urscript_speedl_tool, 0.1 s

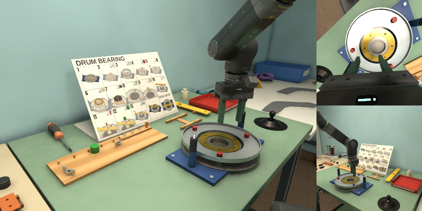R 240 284 667, 0 100 0, -97 0 -25, 55. Base. Camera 1239, 1 34 94, 100 -2 0

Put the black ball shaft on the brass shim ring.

speedl(in_tool([-0.106, -0.236, -0.097, 0.00, 0.00, 0.00]), a=5)
rq_move(167)
set_base([0.000, 0.000, 0.00])
